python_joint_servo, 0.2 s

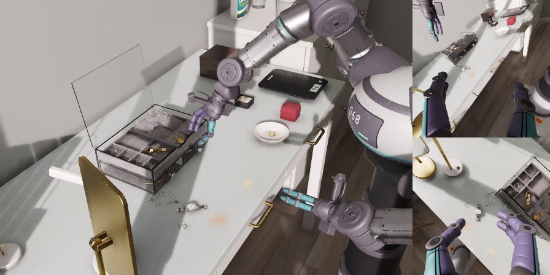R joints 144 -22 -13 107 66 -20 33, 416 -169 226, 48 -5 -87, 7 -99 10, 41, tips 0 -27 96, 8 26 96, -8 26 96. L joints 128 57 24 132 22 -19 -68, 259 81 204, 10 -89 -45, -89 11 -44, 83, tips 0 50 96, 8 -49 97, -8 -49 97. Torso joints 330. Camera 608 676 809, -20 -80 -56, -97 25 -1
right.servo_j([2.513, -0.389, -0.228, 1.875, 1.159, -0.351, 0.576])
right.gripper.move(0.041)
right.move_thumb(0.000, -0.027, 0.096)
right.move_index(0.008, 0.026, 0.096)
right.move_middle(-0.008, 0.026, 0.096)
left.servo_j([2.227, 1.003, 0.422, 2.296, 0.384, -0.328, -1.180])
left.gripper.move(0.083)
left.move_thumb(0.000, 0.050, 0.096)
left.move_index(0.008, -0.049, 0.097)
left.move_middle(-0.008, -0.049, 0.097)
torso.move(0.330)

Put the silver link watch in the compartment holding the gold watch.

right.servo_j([2.523, -0.398, -0.235, 1.878, 1.156, -0.364, 0.584])
right.gripper.move(0.042)
right.move_thumb(0.000, -0.027, 0.095)
left.servo_j([2.247, 0.999, 0.414, 2.299, 0.387, -0.332, -1.170])
torso.move(0.305)
